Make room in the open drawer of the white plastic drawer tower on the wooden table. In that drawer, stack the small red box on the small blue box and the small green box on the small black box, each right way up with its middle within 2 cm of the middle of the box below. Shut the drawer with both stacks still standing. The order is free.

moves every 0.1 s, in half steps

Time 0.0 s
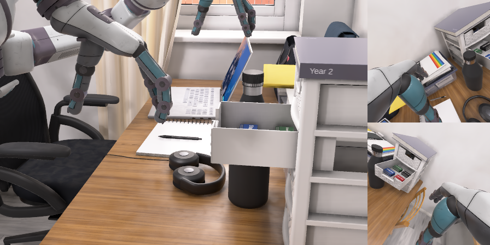C520 R474556426500600501599500484119t521486652i530630654m506630655e391548340 L526551574500600500401500515119t522514652i530370654m506370654e440563649

hold
Ri499500500m500498500
Ri497500500m500476498
Ri494500500m501446482
Ri493500499m502435454
Rm502455450
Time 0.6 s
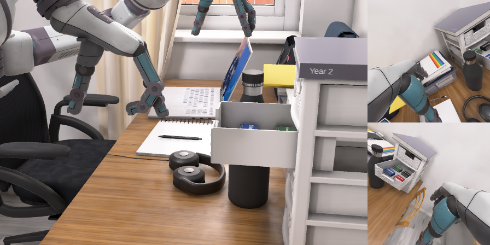C520 R474556426500600501599500484094t521486652i524628654m507573632e391548340 L526551574500600500401500515119t522514652i530370654m506370654e440563649

Rm502482466
hold
Rm500498492
Rt500501500i502504499m500500494
Rt502505501i508506499m500500496
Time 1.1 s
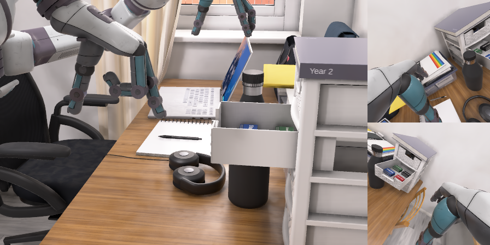C520 R474556426500600501599500484083t521486652i522626654m508554595e391548340 L526551574500600500401500515119t522514652i530370654m506370654e440563649

Rt503517503i507507498
Rt503525504i506508497
Rt502524503
Rt502523501
Rt502524500
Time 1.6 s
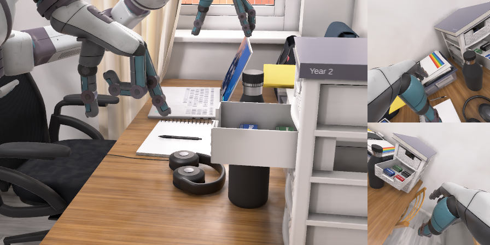C520 R474556426500600501599500484059t525514656i531631653m508554593e391548340 L526551574500600500401500515119t522514652i530370654m506370654e440563649

Rt502523498i500506497
Rt503522497
Rt503518497
Rt502514497
hold
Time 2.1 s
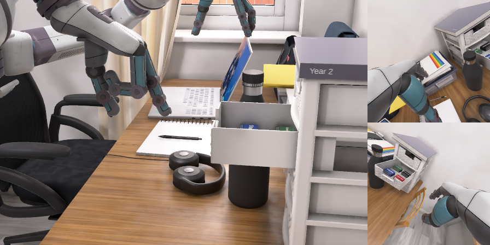C520 R474556426500600501599500484023t529550653i530632653m508554593e391548340 L526551574500600500401500515119t522514652i530370654m506370654e440563649

Rt501505498
Ri501506498
R503500504
R517502522496494498500i501507497
R535506543490490497500i500504498
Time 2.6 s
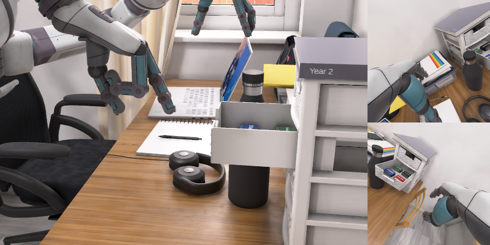C520 R475556428501600500599499485021t530555651i531639650m508554593e393547341 L526551574500600500401500515119t522514652i530370654m506370654e440563649

R555510563485486494500
R565512577483482494500
R568514583483480494500t500501499e590484554
R570512583483480492500t501501499e587482559
R570512583483480492500e583482563
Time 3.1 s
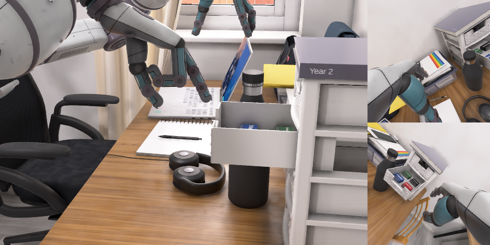C520 R489559443505599488600495499022t530555650i531641649m508554593e415544353 L527552574500600500401500515119t522514652i530370654m506370654e440563649

R570512583481480490500t500501499
R570514583481480490500
R570512583483480490500t500502499
R568512583483480492500
R568514583483480492500t500500499
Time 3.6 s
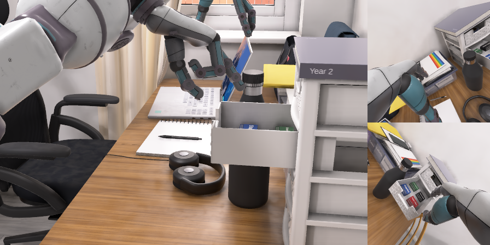C520 R509562465516595472598489519020t531558649i531641649m508554593e434541371 L526551574500600500401500515119t522514652i530370654m506370654e440563649

R569518579483480492500t500499500
R569524573485482492500
R564536554489486493500
R556548537493490493500t500499500
R548558516t500498500
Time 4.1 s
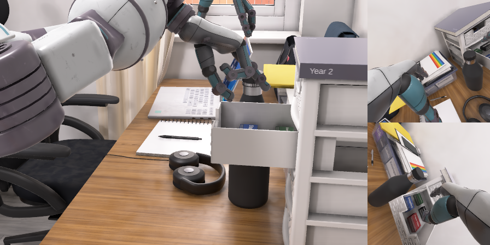C520 R526569481524590463594488533021t531556649i531641649m508554593e447542386 L527552574500600500401500515119t522514652i530370654m506370654e440563649

R540560505t499498500
R532552498
R524540499t499500500
R512522500t500501500
R504508500
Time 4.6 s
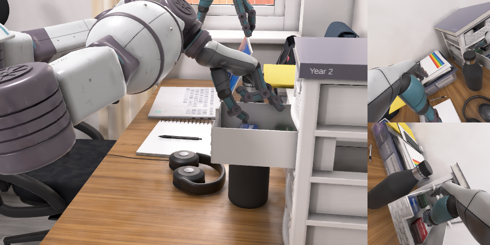C520 R534580482525590464593487533023t530555649i531641649m508554593e449548388 L527551574500600500401500515119t522514652i530370654m506370654e440563649

hold
hold
hold
R513510494498496500500t500499500
R528520489496490501500
R538528487496488501500
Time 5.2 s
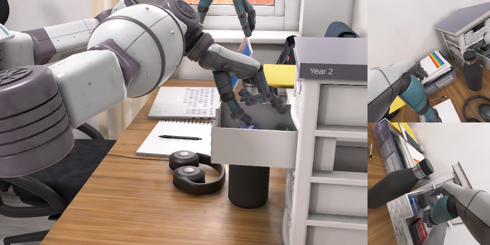C520 R536582481526589463592488536022t530555649i531641649m508554593e449549388 L526551574500600500401500515119t522514652i530370654m506370654e440563649

R538530489496490500500
R533528494t500501500
R526524501
R520520504500498500500
R518518504
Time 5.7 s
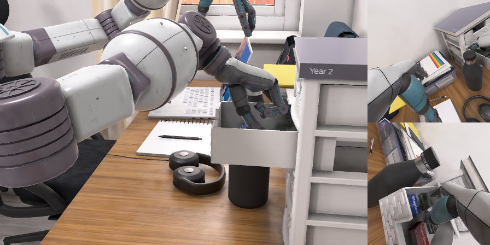C520 R544588480528589463591489541022t530556649i531641649m508554593e450553389 L526551574500600500401500515119t522514652i530370654m506370654e440563649

R516516502t500499500
R514514502
hold
hold
hold
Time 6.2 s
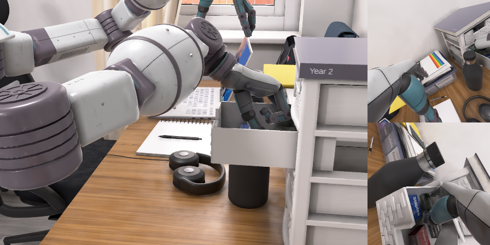C520 R547591480528589463590489541023t530555649i531641649m508554593e451554390 L527551574500600500401500515119t522514652i530370654m506370654e440563649

R500500500t500501500i499495503
Ri499488505
Ri500488505
Ri500488504
Ri500487504
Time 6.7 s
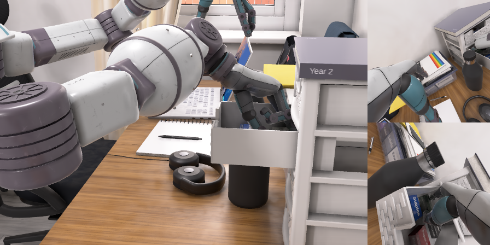C520 R547591480528589463590489541014t530556649i530625655m508554593e451554390 L526551574500600500401500515119t522514652i530370654m506370654e440563649

Rt500499500i501487503
Rt498501499i501487503
Rt498506497i501487502
Rt498510497i500487502
Rt499513496i500490501
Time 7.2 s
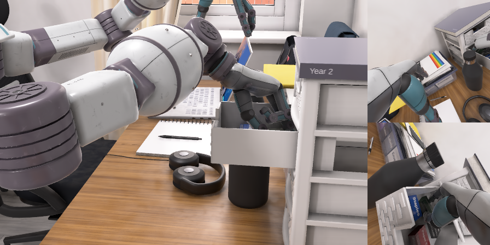C520 R547591480528589463590488541009t527554649i531614658m508554593e451554390 L526551574500600500401500515119t522514652i530370654m506370654e440563649

Rt499513497
hold
hold
Rt498497501i499504499
Rt497497500i499498500
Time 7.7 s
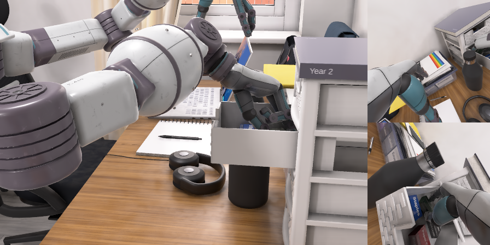C520 R547591480528589463590488541009t524556651i531617657m508554593e451554390 L526551574500600500401500515119t522514652i530370654m506370654e440563649

Rt497495500i499497500
Rt497495500i499497500
Rt499500499
Rt501502500
Rt502503500
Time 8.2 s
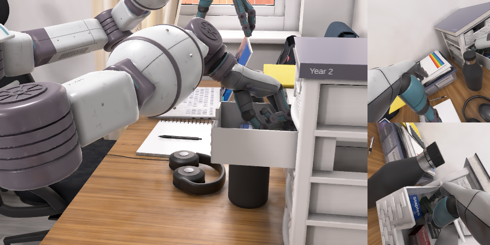C520 R547591480528589463590489541010t521553650i530614657m508554593e451554390 L526551574500600500401500515119t522514652i530370654m506370654e440563649

hold
Rt502505499
Rt502507498
Rt502509497
Rt501509497i499499500
Rt501506497
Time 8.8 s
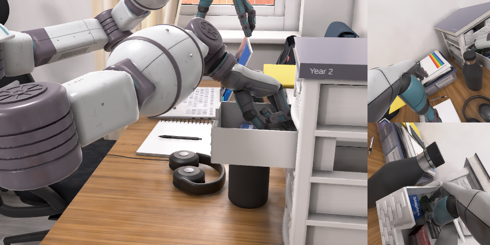C520 R547591480528589463590489541007t523558650i530616656m508554593e451554390 L526551574500600500401500515119t522514652i530370654m506370654e440563649

Rt500502498i500496500
Rt499498499i500487501
Rt499497500
hold
Rt500503499
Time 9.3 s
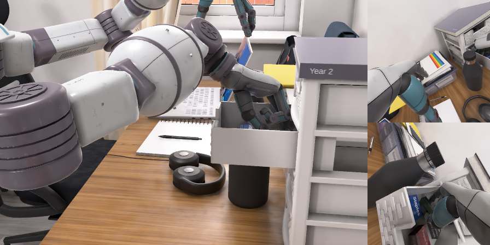C520 R547591480528589463590489541008t522554650i530610657m508554593e451554390 L526551574500600500401500515119t522514652i530370654m506370654e440563649

Rt501508498i500495501
Rt501512497
hold
hold
Rt500499501
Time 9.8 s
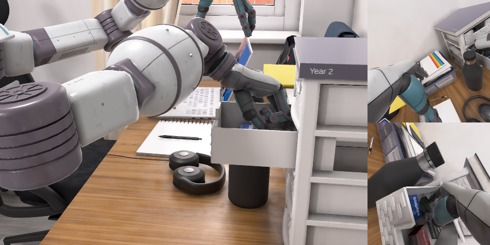C520 R547591480528589463590489541006t521557650i530612657m508554593e451554390 L526551574500600500401500515119t522514652i530370654m506370654e440563649

Rt500499500
Rt501499499
Rt501499499
R500498500t502502499i500494501
R496486501t503507497i500493500
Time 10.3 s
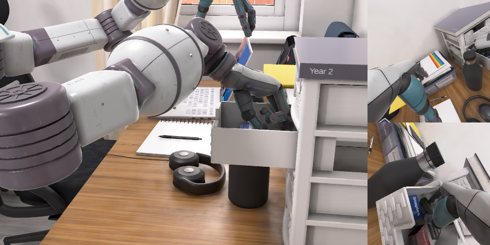C520 R547591480528589463590489541010t521551651i530608658m508554593e451554390 L526551574500600500401500515119t522514652i530370654m506370654e440563649

R490472501
R488462502
R488464500
R492478501
hold
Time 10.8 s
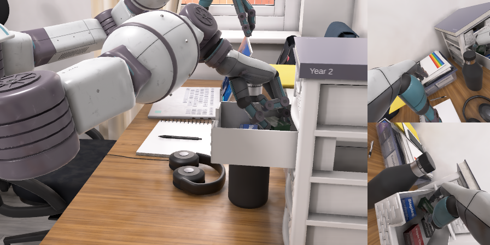C520 R544584481528588463590488541008t522553650i531608657m508554593e450550389 L526551574500600500401500515119t522514652i530370654m506370654e440563649

hold
R502498500
Rt501505498
hold
hold
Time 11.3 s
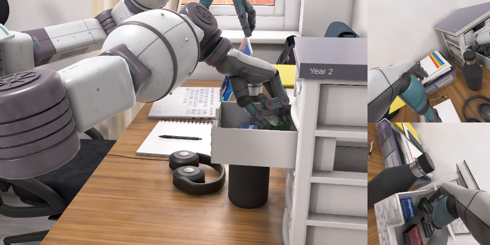C520 R544584481528589463590489541009t522552650i531608657m508554593e450550390 L526551574500600500401500515119t522514652i530370654m506370654e440563649

R499498490494496497500
R499498478489490495500
R497496461485484490500
R496496451481480490500
R497498445481480490500
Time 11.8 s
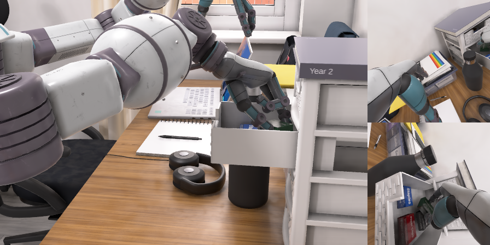C520 R544582472538581456584489553009t522552650i531608657m508554593e446549383 L526551574500600500401500515119t522514652i530370654m506370654e440563649

R498500451485484492500
R503506464491490495500
R505512478
R507516489
R507514491
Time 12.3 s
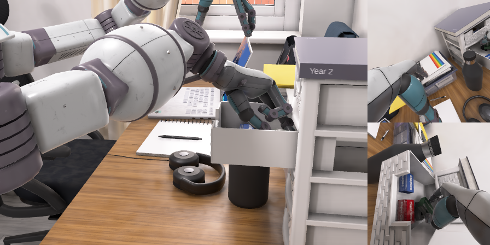C520 R545584465544578454580489559009t522552650i531608657m508554593e442551377 L527551574500600500401500515119t522514652i530370654m506370654e440563649

R505508495
hold
hold
Rt497487503i500502500
R500500500t496477505i500504500
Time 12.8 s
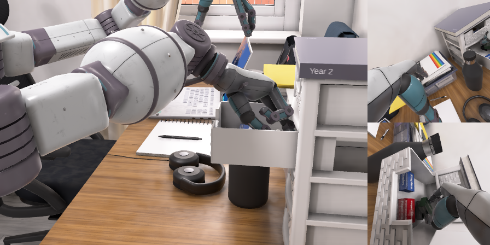C520 R546585465544578454580489559015t520546652i531608657m508554593e441551376 L526551574500600500401500515119t522514652i530370654m506370654e440563649

Rt495474505i500505500
Rt499494501i500502499
Rt500504499i500499499
hold
hold
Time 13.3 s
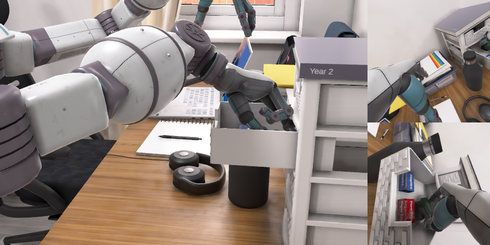C520 R546585464544578454580489558023t519539654i531610656m508554593e441551376 L526551574500600500401500515119t522514652i530370654m506370654e440563649

Rt500501500
hold
hold
hold
R493486511
R485472520
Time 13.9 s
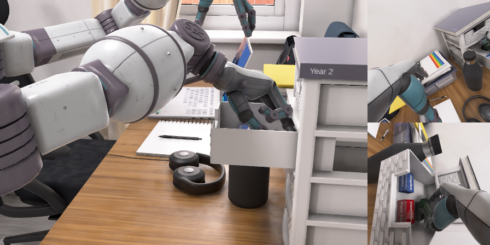C520 R545583466544578455580489559023t519539654i531610656m508554593e442551377 L527551573500600500401500515119t522514652i530370654m506370654e440563649

R482462528i499501500
R485468522i499502499
R490480513
hold
Ri500501499
hold
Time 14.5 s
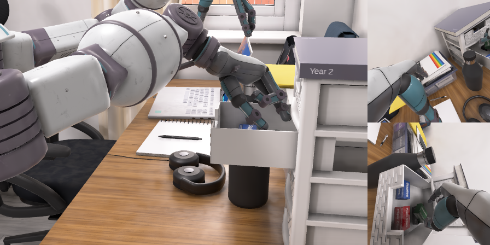C520 R542578469544578454580489559024t519539654i530612655m508554593e443547379 L526551574500600500401500515119t522514652i530370654m506370654e440563649

hold
R498498502504506500500t502484499i491495500
R496498501510516501500i491492500
R494496499516524504500i494489500
R494496499520528504500t501495500i499490500
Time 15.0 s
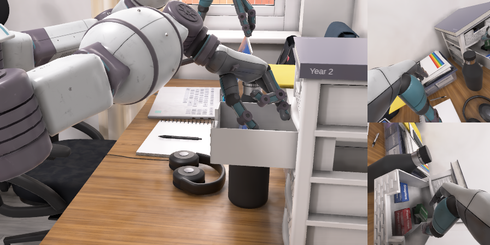C520 R541578470539581456585487550035t521525653i521604655m508554593e444548380 L526551574500600500401500515119t522514652i530370654m506370654e440563649

R494496499522530505500i500490500e507494511
R492496499522530505500t500503500i500498500
R492492499522530505500t501511498i501492499m500500497
R490496499522530505500t500499500i500497500m500500499
R492496499522530505500t500501500i500494500
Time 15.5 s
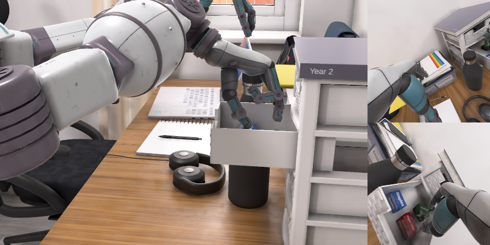C520 R538577470523591465596483520026t522527653i522593654m508554591e445547383 L526551574500600500401500515119t522514652i530370654m506370654e440563649

R492498497522530505500t500494501i499500500m500500502
R492496499522530505500i500501500
R490496497522532505500
R490496499520532504500
R490496497520530504500
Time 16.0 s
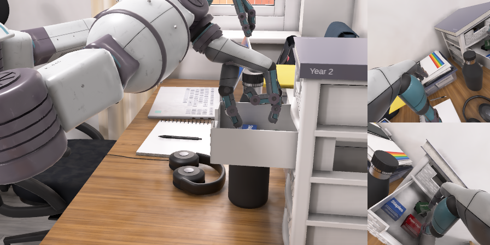C520 R535576470512597479599486491030t522523653i522593655m508554593e447549384 L526551574500600500401500515119t522514652i530370654m506370654e440563649

R492496497522530505500
R490498497522530505500
R490498499522530505500
R490498499520530504500
R492498497519528506500
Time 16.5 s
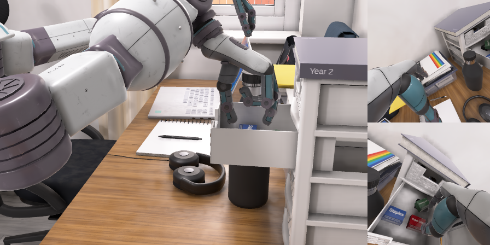C520 R533576470505600496593494463030t522523653i522593655m508554593e448551385 L526551574500600500401500515119t522514652i530370654m506370654e440563649

R492502497518524504500
R494512497512516503500
R496522498
R500518500
R500508502500500500500
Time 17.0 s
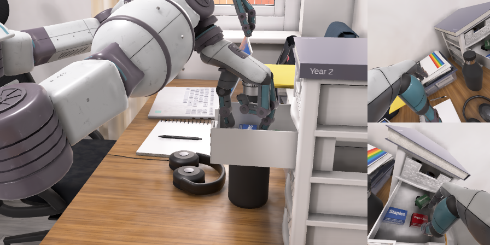C520 R532579470503600503589499454030t522523653i522593655m508554593e448554385 L526551574500600500401500515119t522514652i530370654m506370654e440563649

R500500502
hold
hold
hold
R496518498502500500500
R492534497502500498500
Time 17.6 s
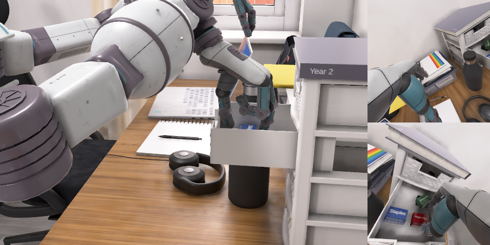C520 R531581470503600503589499454030t522523653i522593655m508554593e448555385 L526551574500600500401500515119t522514652i530370654m506370654e440563649

R493544495
R496540498
R500540500
R500534502
R500522500
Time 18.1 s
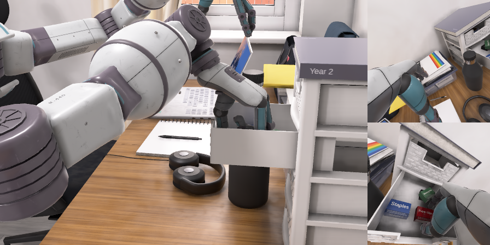C520 R531591470504600504589498454030t522523653i522593655m508554593e447561383 L527551574500600500401500515119t522514652i530370654m506370654e440563649

hold
hold
hold
Rt500504500i500497500
Rt500506500i500495500
hold
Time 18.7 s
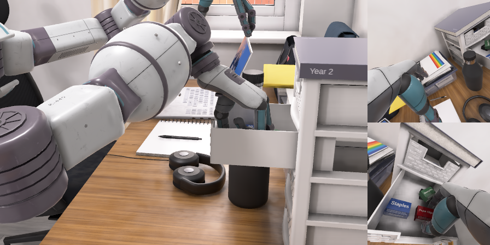C520 R531591469504600504589498454024t522528653i522590655m508554593e447561382 L527551574500600500401500515119t522514652i530370654m506370654e440563649

Rt500504500i501495500
Rt500499500i500499500
Rt500504499i500496499m500500499
Rt500510498i501491498m500499496
Rt501514497i502487497
R500488500m500500496
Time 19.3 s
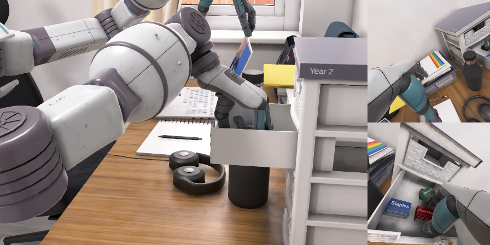C520 R531591469504600504589498454020t522530653i522587654m509554590e447561382 L527551574500600500401500515119t522514652i530370654m506370654e440563649

R500466500i502487498m500500496
R500450500m500500496
R498446500m500500496
R498460500m500500496
R500478500
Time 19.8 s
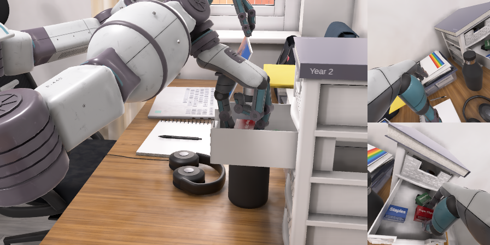C520 R530581469504600504589498454020t522530653i523587655m509554583e447556383 L526551574500600500401500515119t522514652i530370654m506370654e440563649

R500496500m500500496
hold
hold
Rt501513497m500502499
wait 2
R505500521500498500500
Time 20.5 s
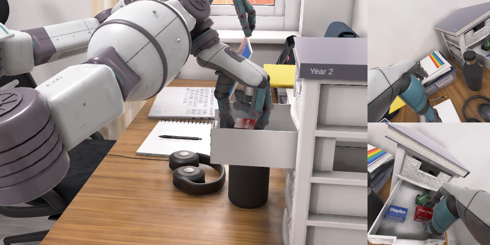C520 R530580470504600504589498454021t522531653i523587655m509556579e447556384 L526551574500600500401500515119t522514652i530370654m506370654e440563649

R511500544500496500500
R514504562500496500500
R514510564500496500500
R514516562500496500500
R511518554500496500500
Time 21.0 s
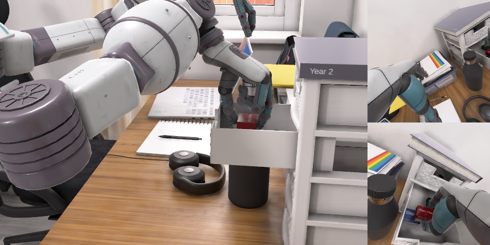C520 R533582481503600504590499457021t522531653i523587655m509556579e453555394 L527552574500600500401500515119t522514652i530370654m506370654e440563649

R507520537
R503520521
hold
R500504502
R500500500
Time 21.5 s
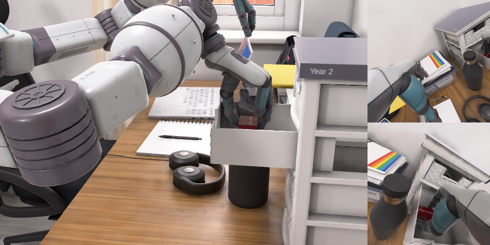C520 R535586488503600504591499458021t522531653i523587655m509556579e456557398 L526551574500600500401500515119t522514652i530370654m506370654e440563649

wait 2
Rt500506499i500494499
Rt500501500i500499500
Rt500499500i500501500
hold
Rt500499500i500501500
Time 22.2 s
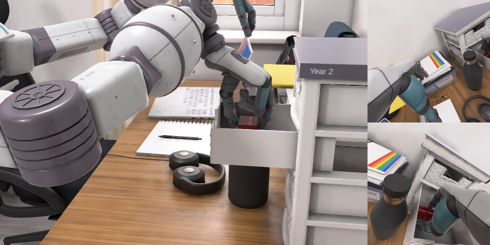C520 R535586488503600504591499458024t522528653i522589655m509556579e456557398 L526551574500600500401500515119t522514652i530370654m506370654e440563649

Ri500501500
Rt500497500i500503500
Ri500502500
Rm500499502
Rm500499507
R500492500t500499500m500498509
R500476500m500499509
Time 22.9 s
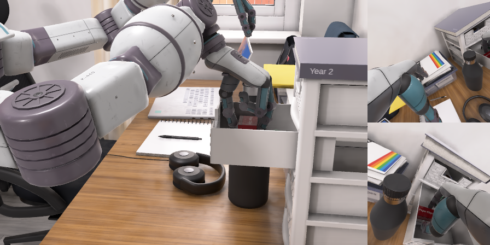C520 R535586488503600504591499458027t522526653i522591655m509554584e456557398 L526551574500600500401500515119t522514652i530370654m506370654e440563649

R500456500m500500506
R500444500m500501504
R500446500
R500456500
R502470500i499500500m500500501
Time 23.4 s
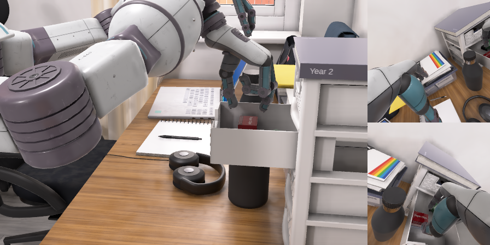C520 R535574488503600504591499458028t522525653i522592655m509554592e456550399 L526551574500600500401500515119t522514652i530370654m506370654e440563649

hold
R500498500
hold
hold
R476498501500496500500t500498500i500501500
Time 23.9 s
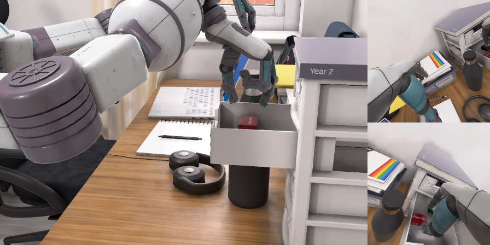C520 R535572488503600504591499458028t522525653i522592655m509554593e456549400 L526551574500600500401500515119t522514652i530370654m506370654e440563649

R447496503498494500500t500494500i500505500e487484478
R419494504496490500500t500491500i500508500e476466465
R403492506496490500500t500489500i500510500e471448460
R394494507496488501500t500489500i500510500e467444462
R394494507496488501500t500489500i500511500e466440467
